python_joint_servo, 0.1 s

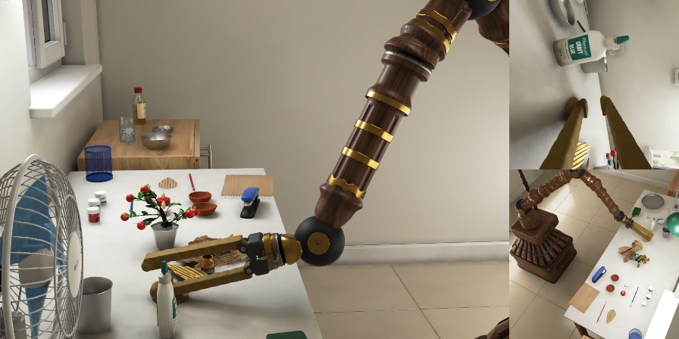R joints -20 51 100 36 -51 73, 1153 255 47, 96 -14 -25, 25 -3 97, 34. Camera 1063 1438 598, -8 -96 -28, -100 8 0
arm.servo_j([-0.346, 0.891, 1.753, 0.622, -0.889, 1.279])
arm.gripper.move(0.034)

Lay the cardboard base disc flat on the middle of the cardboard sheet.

arm.servo_j([-0.358, 0.875, 1.804, 0.605, -0.906, 1.303])
arm.gripper.move(0.036)
